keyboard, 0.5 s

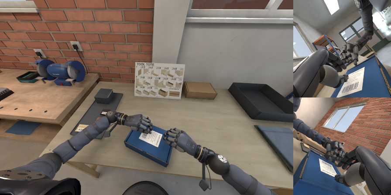R 101 501 218, -64 62 45, -51 -79 35, 21, tips 14 25 126, 21 60 125, 4 60 125, -13 60 121, -27 63 109. L 7 501 263, 76 61 -21, -59 79 17, 12, tips 15 -33 124, 21 -60 126, 4 -61 126, -13 -60 122, -27 -63 109. Base. Head 11 43. Camera 616, 0 68 73, 100 0 0

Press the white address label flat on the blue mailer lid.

R> d10 f26 s5 x9 thumb 0 2 0 L> d12 f24 s6 x1
